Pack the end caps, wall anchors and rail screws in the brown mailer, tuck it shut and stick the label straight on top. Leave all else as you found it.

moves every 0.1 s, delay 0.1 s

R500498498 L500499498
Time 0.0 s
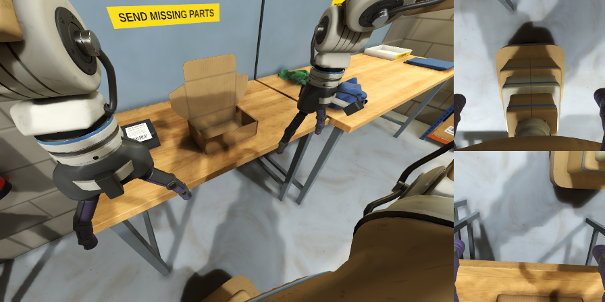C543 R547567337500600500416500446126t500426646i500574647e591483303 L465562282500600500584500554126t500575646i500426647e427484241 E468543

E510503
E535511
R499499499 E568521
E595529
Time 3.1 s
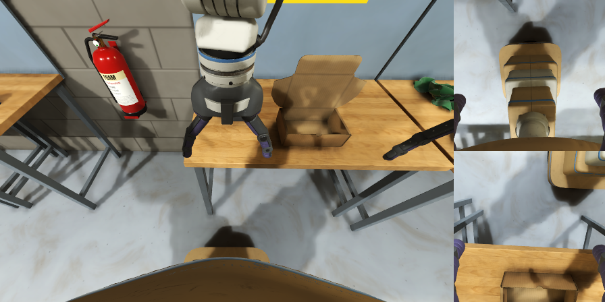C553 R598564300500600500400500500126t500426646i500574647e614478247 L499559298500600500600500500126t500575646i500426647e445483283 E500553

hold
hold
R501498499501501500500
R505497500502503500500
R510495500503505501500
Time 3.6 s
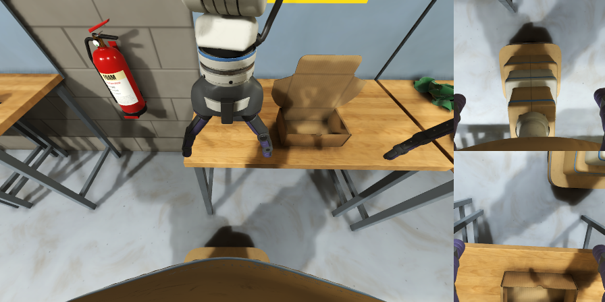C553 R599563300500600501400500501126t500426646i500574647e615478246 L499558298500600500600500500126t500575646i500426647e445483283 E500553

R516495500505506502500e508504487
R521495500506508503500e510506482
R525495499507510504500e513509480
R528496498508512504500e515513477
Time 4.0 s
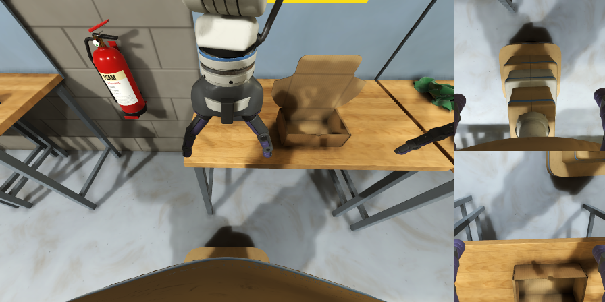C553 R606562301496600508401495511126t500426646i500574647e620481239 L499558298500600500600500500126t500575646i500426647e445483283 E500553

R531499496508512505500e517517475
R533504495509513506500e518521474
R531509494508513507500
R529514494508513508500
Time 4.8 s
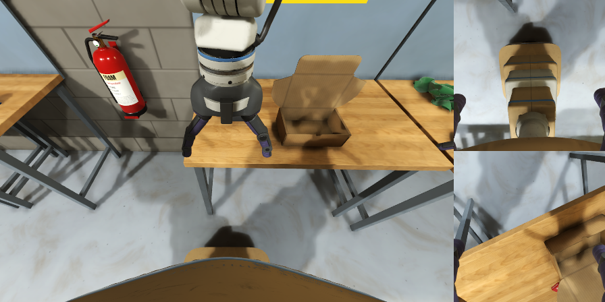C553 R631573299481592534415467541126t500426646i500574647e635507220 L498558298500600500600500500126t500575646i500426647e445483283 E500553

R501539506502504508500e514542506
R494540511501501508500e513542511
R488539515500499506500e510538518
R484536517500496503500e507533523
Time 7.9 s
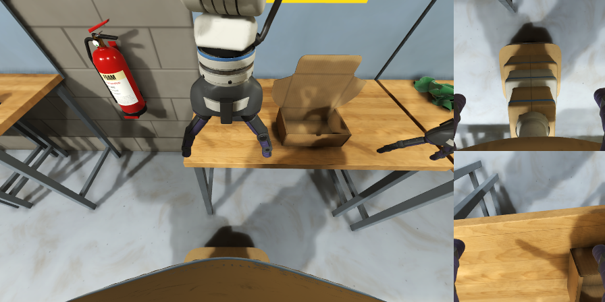C553 R637601328505597525402500518126t500426646i500574647e636521258 L498558298500600500600500500126t500575646i500426647e445483283 E500553

Rt500503500i500497500 L485504506502501500500t500497500i500504500e488497501
Rt500512500i500488500 L471510513505501499500t500488500i500512500e474493500
Rt500512500 L459515519506501499500t500488500i500512500e465494502
Rt500510499i500490499 L454517521506502499500t500490500i500511500
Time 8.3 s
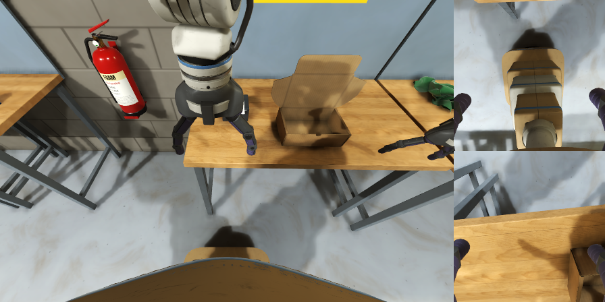C553 R637601328505597525402500518111t500436646i500564647e635521258 L488563303500600505600500499111t500564646i500437647e435481284 E500553

Rt500507500i500490500 L453517522507503500500t500493500i500511500
Rt500505500i500489500 L453517522508502500500t500495500i500511500
Rt500505500i500488500 L453516522508502500500t500495500i500504500
Rt500506500i500496500 L453516522507502500500t500494500i500504500
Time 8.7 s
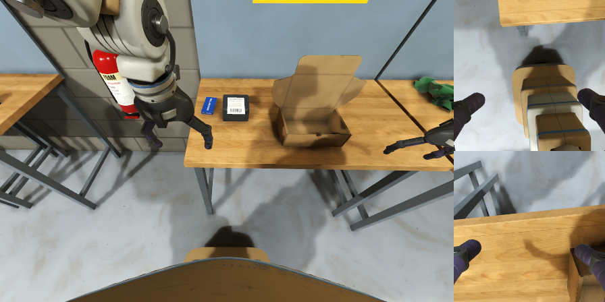C553 R637601328505597525402500518091t500444646i500551647e636521258 L469570313502599516600499495092t500556646i500448647e417484286 E500553

Rt500507500i500495500 L452518523507502500500t500503500i500503500
Rt500508500 L452518523507502500500t500499500i500510500
Rt500499500i500494500 L452517522508502500500t500497500i500501500
Rt500500499i500498500 L453517522508502499500t500494500
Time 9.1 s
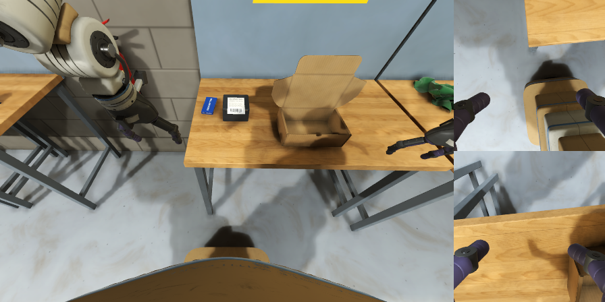C553 R638601328505597525402500518079t500451646i500546647e636521258 L449578324503597525600499492084t500554647i500454647e400491286 E500553

Rt500502500 L452517523508502499500
Rt500502500i500498500 L453517523508502500500
Rt500505500i500492499 L453517523508502500500
Rt500502500i500501500 L454517522507502500500
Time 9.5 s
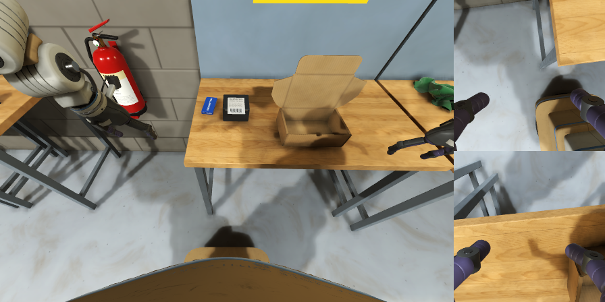C553 R638601328505597525402500518074t500452646i500543647e636521258 L429586334505593535599499489084t500550647i500451647e384501281 E500553

Rt500501500 L459515519506501500500e472528488
L468511515506501500500e479524490
L481506508
L493501502
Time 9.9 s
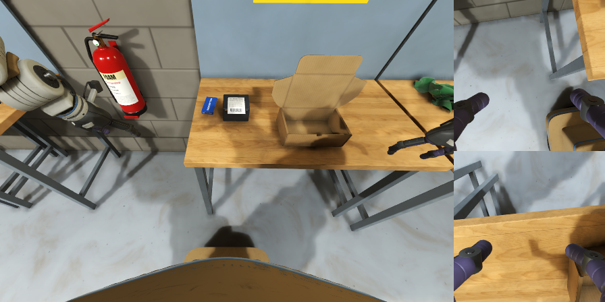C553 R638601328505597525402500518075t500454646i500545647e636521258 L416591341506591542599500487084t500550647i500450647e375510276 E500553

hold
hold
hold
hold
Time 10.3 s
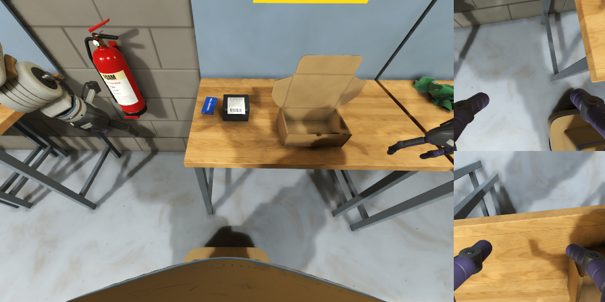C553 R638601328505597525402500518075t500454646i500546647e636521258 L416591341506591542599500487084t500550647i500450647e374511276 E500553

L500498499
L500497498
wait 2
L499499499
hold
B500498501
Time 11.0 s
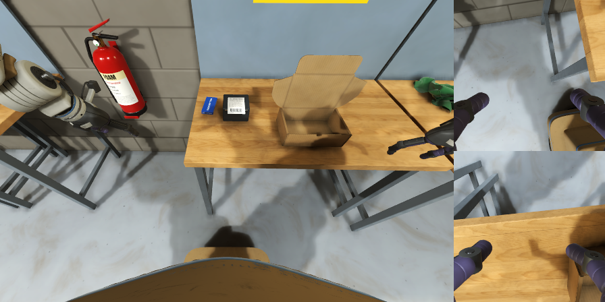C553 R638601328505597525402500518075t500454646i500546647e636521258 L416591341506591542599500487084t500550647i500450647e374510276 E500553

B502492505
B504484511
B507476518
B509467523
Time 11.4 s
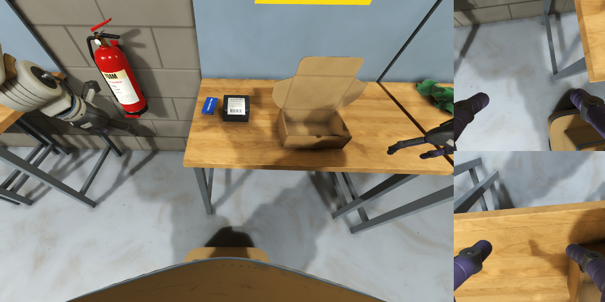C553 R638601328505597525402500518075t500454646i500546647e637521258 L416591341506591542599500487084t500550647i500450647e375510277 E500553

B512459529
B514452534
B515446538
B516442540
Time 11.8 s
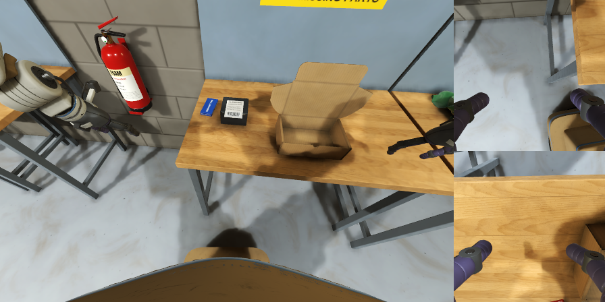C553 R638601328505597525402500518075t500454646i500546647e636521258 L416591341506591542599500487084t500550647i500450647e375510276 E500553

B519437544
B520435546
B520432548
B520431549
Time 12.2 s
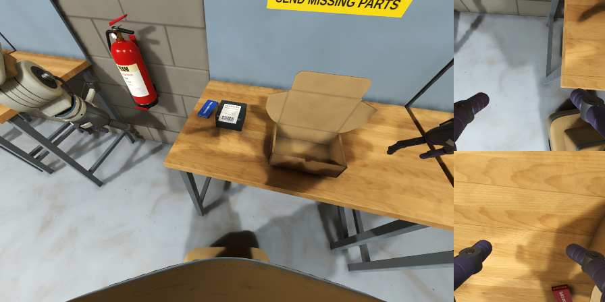C553 R638601328505597525402500518075t500454646i500546647e636521258 L416591341506591542599500487084t500550647i500450647e375510276 E500553

B520432548
B520432548
B519436545
B518438544
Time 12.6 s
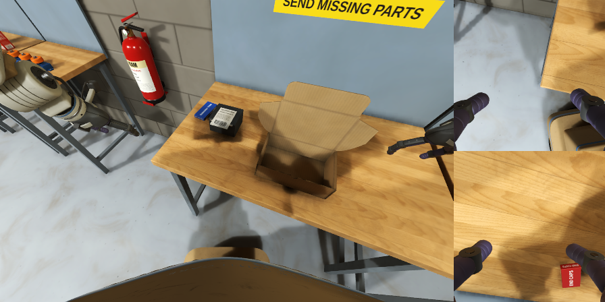C553 R638601328505597525402500518075t500454646i500546647e636521258 L416591341506591542599500487084t500550647i500450647e374510277 E500553

B516445539
B515449535
B513455531
B510462527
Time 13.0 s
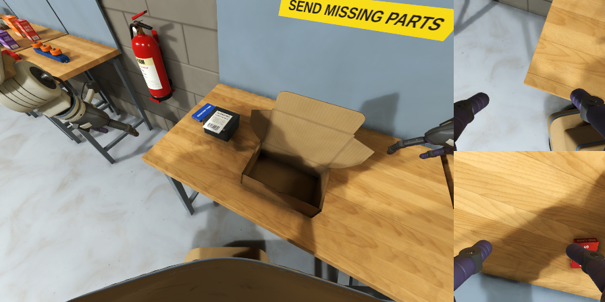C553 R637601328505597525402500518075t500454646i500546647e636521258 L415591341506591542599500487084t500550647i500450647e374510276 E500553

B508470522
B506479515
B504487509
hold
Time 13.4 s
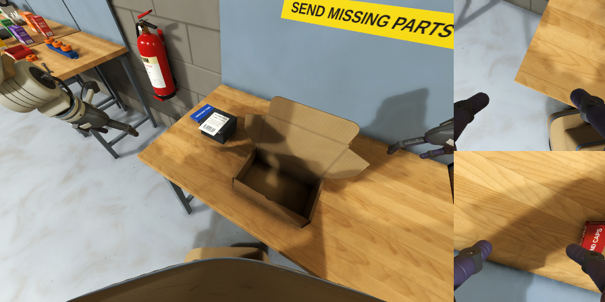C553 R637601328505597525402500518075t500454646i500546647e635521258 L415591341506591542599500487084t500550647i500450647e373510276 E500553

hold
hold
hold
hold
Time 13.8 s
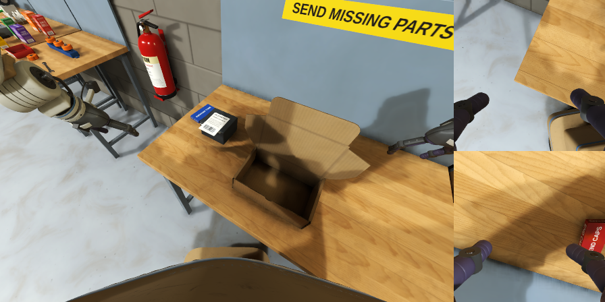C553 R638601328505597525402500518075t500454646i500546647e636521258 L416591341506591542599500487084t500550647i500450647e375510276 E500553

hold
hold
R485499508
R471500518500499500500e490500524
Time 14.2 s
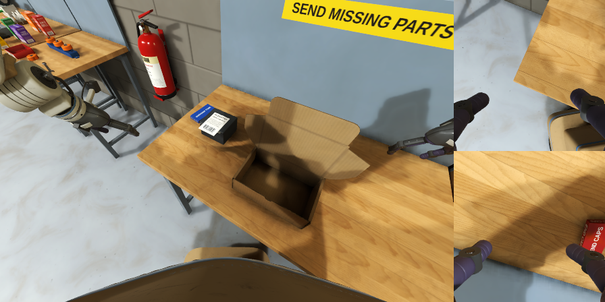C553 R636601329505597525402500518076t500454646i500546647e635520260 L416591341506591542599500487084t500550647i500450647e374510276 E500553

R459502526e485502533
R454503528
R452503528
R454502527
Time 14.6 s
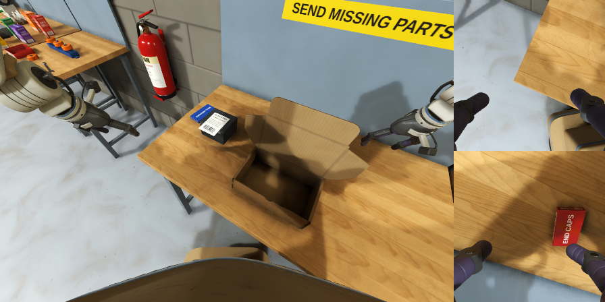C553 R618603341505597525401501517076t500454646i500546647e628520274 L416591341506591542599500487084t500550647i500450647e374510276 E500553

R462502523501499500500
R471501517
R484500508
R495499502
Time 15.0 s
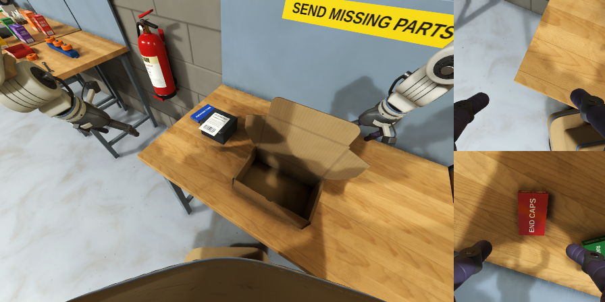C553 R605604349505597525401501516076t500454646i500546647e620520283 L416591341506591542599500487084t500550647i500450647e375510276 E500553

hold
hold
hold
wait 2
R501499499
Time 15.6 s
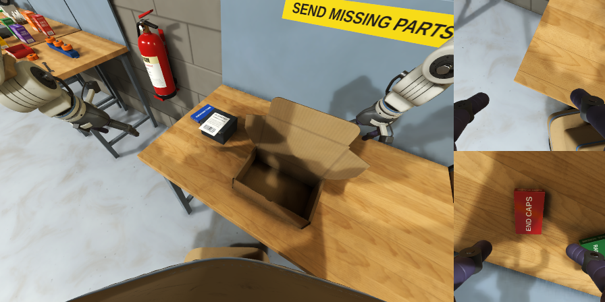C553 R605604349505597525401500516076t500454646i500546647e620520283 L416591341506591542599500487084t500550647i500450647e375510276 E500553

hold
hold
R500498498
hold
R500506500
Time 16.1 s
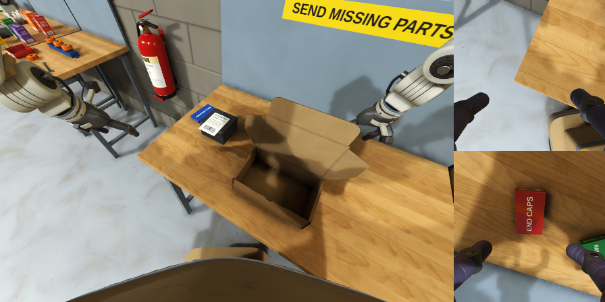C553 R606604349505597526401500516076t500454646i500546647e620520283 L416591341506591542599500487084t500550647i500450647e374510276 E500553

R501520503
R501533505500499501500
R501540506e492520511
R501539506e490520513
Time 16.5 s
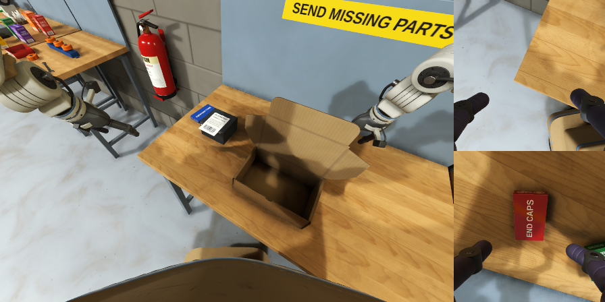C553 R606615351504597525401500516076t500454646i500546647e618527286 L416591341506591542599500487084t500550647i500450647e375510276 E500553

R500534505
R500523503
R500511500
hold
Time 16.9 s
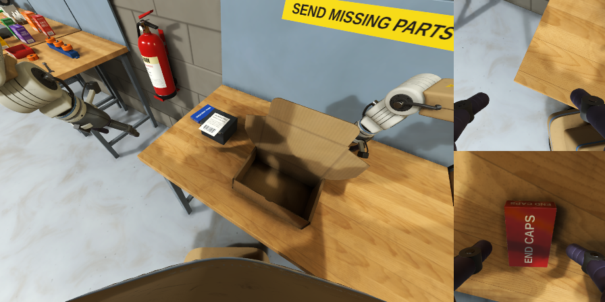C553 R606628353504597525401500515076t500454646i500546647e615533289 L416592341506591542599500487084t500550647i500450647e374511276 E500553

hold
hold
hold
R500499499
R500500499
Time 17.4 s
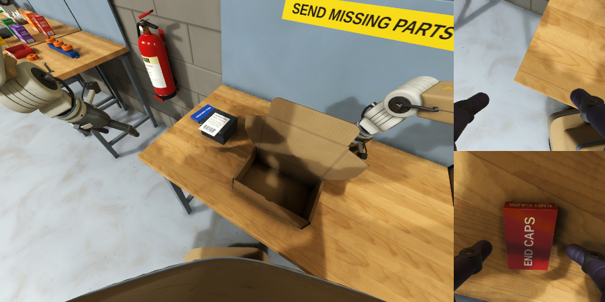C553 R606629353504597525401500515076t500454646i500546647e616533289 L416592341506591542599500487084t500550647i500450647e375511276 E500553

R500502499
R499502499
R499502499
R500503499
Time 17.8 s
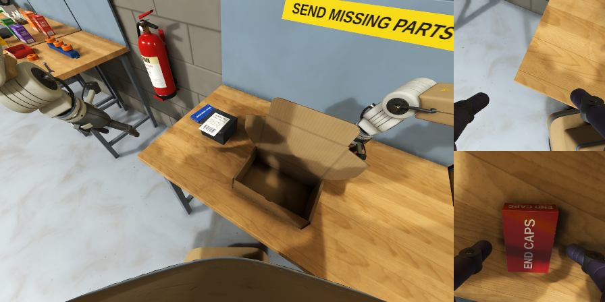C553 R606630353504597525401500515076t500454646i500546647e615534289 L416592341506591542599500487084t500550647i500450647e375511276 E500553

R500503498
R500503498
R500502498
R500502499
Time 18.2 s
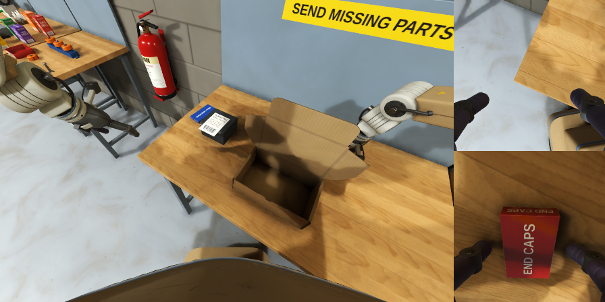C553 R606632353504597525401500515076t500454646i500546647e615535289 L416592341506591542599500487084t500550647i500450647e375511276 E500553

R500502499
R500498499
hold
hold
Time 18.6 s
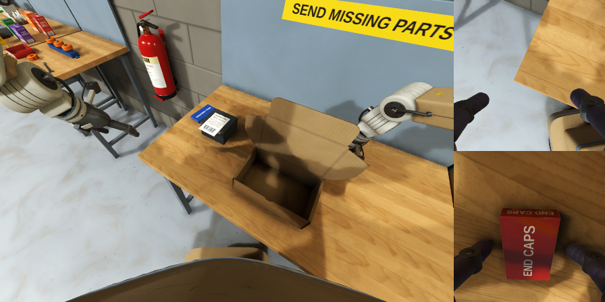C553 R606632353503597525401499515076t500454646i500546647e615535289 L416592341506591542599500487084t500550647i500450647e375511276 E500553

hold
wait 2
R500498499
R500497499
hold
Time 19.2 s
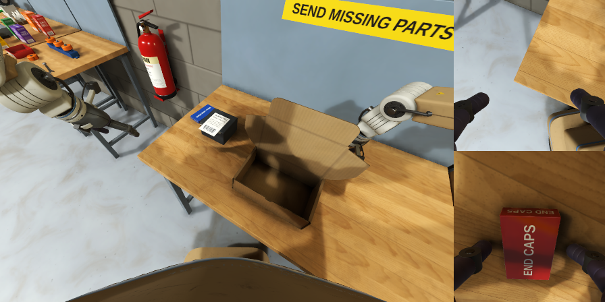C553 R606632353504597525401500515076t500454646i500546647e615535289 L416592341506591542599500487084t500550647i500450647e375511276 E500553

hold
hold
Rt500512500i500488500
hold
Rt500512500i500488500
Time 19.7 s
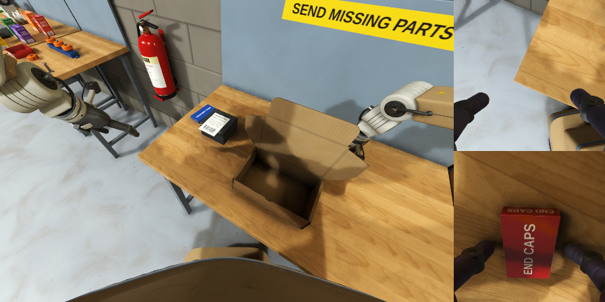C553 R606632353504597525401500515059t500462646i500538647e615535289 L416592341506591542599500487084t500550647i500450647e375511276 E500553

Rt500501500i500498500
Rt500505499i500493499
Rt500505500i500495500
Ri500495500
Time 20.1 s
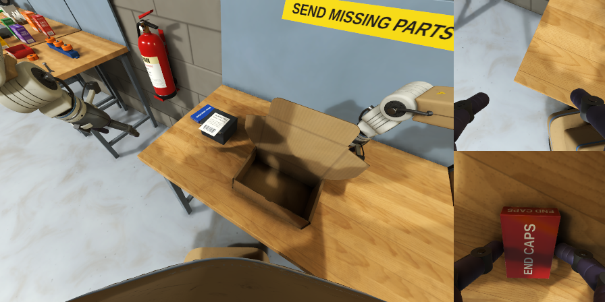C553 R606632353504597525401500515048t500468646i500532647e615535289 L416592341506591542599500487084t500550647i500450647e375511276 E500553

Rt500502500i500496499
Rt500505499i500490498
Rt500509497i500485496
hold
Rt500511497i500484496
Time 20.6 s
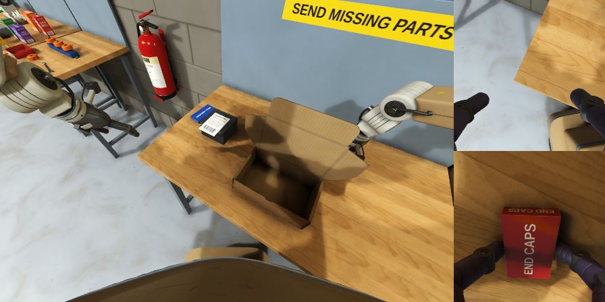C553 R606632353504597525401500515045t500469646i500530646e615535289 L416592341506591542599500487084t500550647i500450647e375511276 E500553

hold
Rt500510498
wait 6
R500492498
R499480497
R499467494
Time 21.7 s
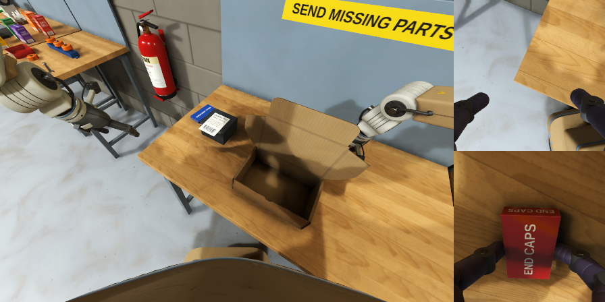C553 R606630353504597525401500515044t500469646i500530646e616533288 L416592341506591542599500487084t500550647i500450647e374510276 E500553

R499456492
R498451488
R496450482498501499500
R495453474496504499500e505473489
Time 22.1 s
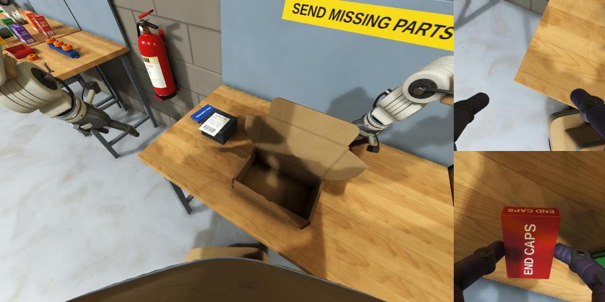C553 R606612349504597526401500515044t500469646i500530646e621523283 L416592341506591542599500487084t500550647i500450647e374511276 E500553

R494458466494506499500e504475489
R495463460492507499500e501472489
R496465458491508499500e497467489
R497465457490509498500e493465490
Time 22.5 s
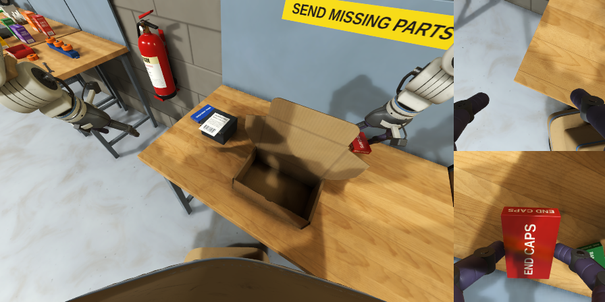C553 R604595335507598518403503524044t500469646i500530646e623511276 L416592341506591542599500487084t500550647i500450647e374511276 E500553

R496466458489509498500e491467491
R492467458489509498500e487465491
R486468458490508498500e484464490
R479471459491507498500e482467491
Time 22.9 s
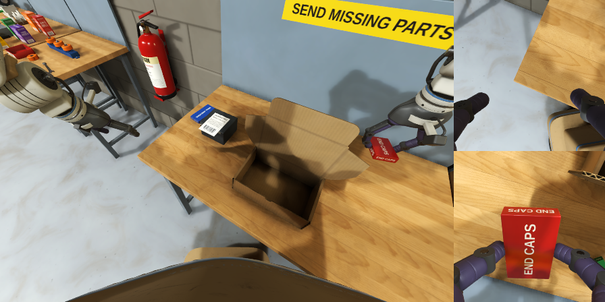C553 R601581317511599503407510535044t500469646i500530646e620496270 L416592341506591542599500487084t500550647i500450647e375511276 E500553

R472474461491507498500e480470493
R466479464492506499500e478473497
R459485469494506499500e477479502
R455496478497506499500e475487512
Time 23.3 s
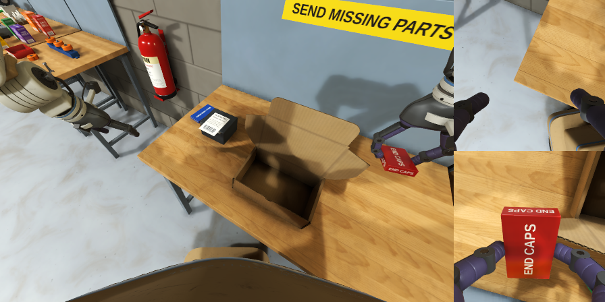C553 R589571302514599493411516542044t500469646i500530646e612485268 L416592341506591542599500487084t500550647i500450647e375511276 E500553

R452508488499505499500
R453519498501504500500
R457530507504504501500
R464537513508503501500
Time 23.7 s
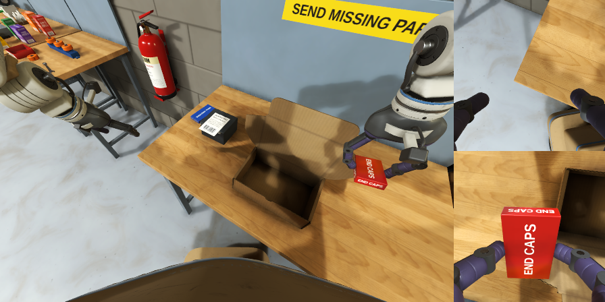C553 R570576299516598492414518548044t500469646i500530646e600485279 L416592341506591542599500487084t500550647i500450647e375511277 E500553

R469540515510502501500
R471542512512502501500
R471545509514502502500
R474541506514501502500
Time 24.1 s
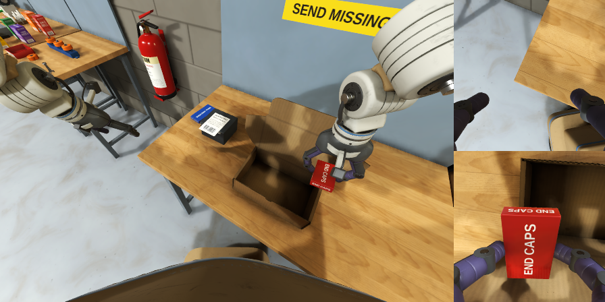C553 R557594305516598506416510553044t500469646i500530646e587494292 L416592341506591542599500487084t500550647i500450647e375511276 E500553

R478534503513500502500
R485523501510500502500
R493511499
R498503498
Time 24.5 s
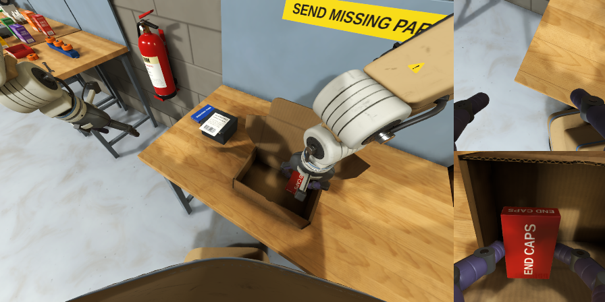C553 R550606307515597522416501554034t500474645i500524645e577502298 L416592341506591542599500487084t500550647i500450647e375510276 E500553

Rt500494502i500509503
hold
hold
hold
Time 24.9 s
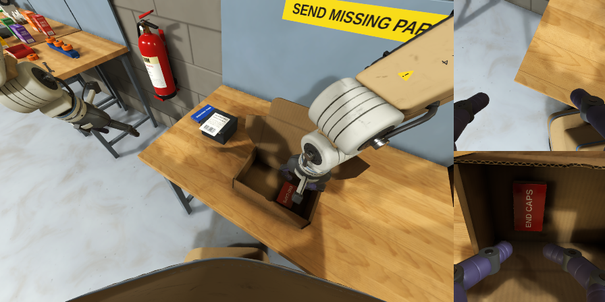C553 R549607307514597522416500554038t500472646i500526646e577502298 L416592341506591542599500487084t500550647i500450647e375511276 E500553

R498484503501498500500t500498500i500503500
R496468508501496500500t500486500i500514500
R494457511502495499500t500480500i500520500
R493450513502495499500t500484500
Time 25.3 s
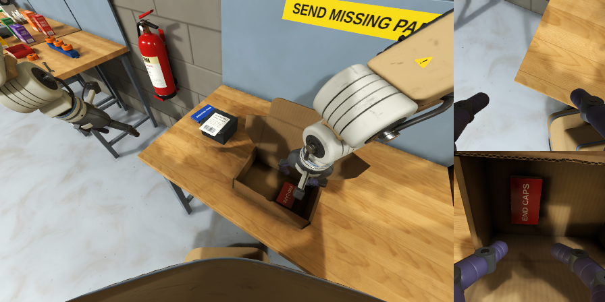C553 R548598310513596523414499551056t500463646i500535647e579494294 L416592341506591542599500487084t500550647i500450647e375511276 E500553

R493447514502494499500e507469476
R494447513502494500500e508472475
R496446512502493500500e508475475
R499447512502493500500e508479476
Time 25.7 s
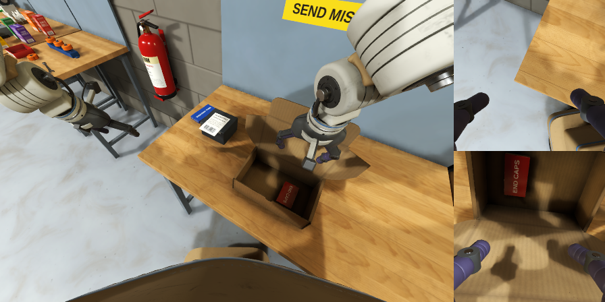C553 R544576316512595528410499543080t500451646i500548647e583482283 L416592341506591542599500487084t500550647i500450647e375510276 E500553

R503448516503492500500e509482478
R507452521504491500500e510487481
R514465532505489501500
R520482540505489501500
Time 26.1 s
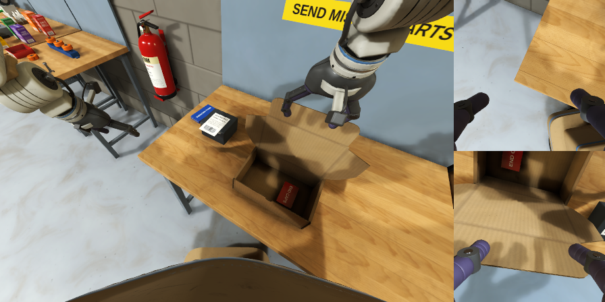C553 R546555325507594533405496531081t500451646i500548647e588477275 L416592341506591542599500487084t500550647i500450647e375511277 E500553

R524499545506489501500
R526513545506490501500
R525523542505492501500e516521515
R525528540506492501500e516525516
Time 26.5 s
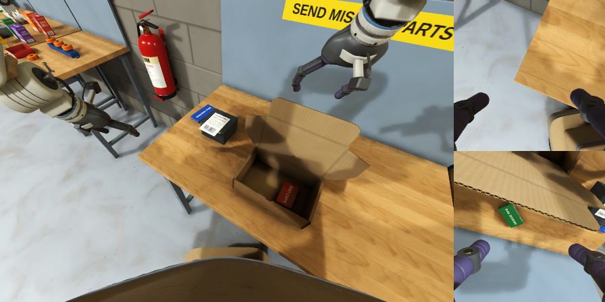C553 R555556344500592540402493516081t500451646i500548647e595483280 L416592341506591542599500487084t500550647i500450647e375511276 E500553

R524531537506492501500e520532518
R526535535506492501500e521536518
R527539532507492500500
R526541528509492500500e523540511
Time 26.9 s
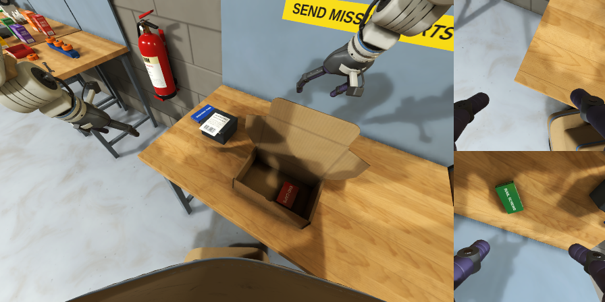C553 R565569360494589546400491504081t500451646i500548647e603496286 L416592341506591542599500487084t500550647i500450647e375511276 E500553

R524545522511491500500e528547507
R523548515512490499500e529549502
R517551507513490498500e528548496
R511553501515491497500e525549493
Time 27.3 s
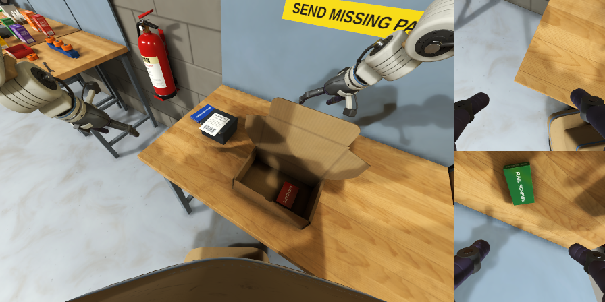C553 R575588370488581557401493489081t500451646i500548647e615515286 L416591341506591542599500487084t500550647i500450647e375510276 E500553

R505546497513493497500
R502537495510494497500
R499521496506497499500
R499508497503499500500
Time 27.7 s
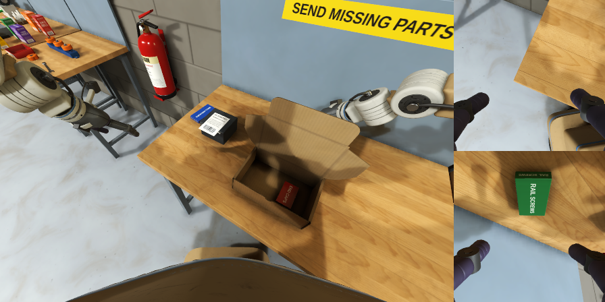C553 R577606370485572568402500478081t500451646i500548647e620528284 L416591341506591542599500487084t500550647i500450647e374510276 E500553

R499500498
hold
hold
hold
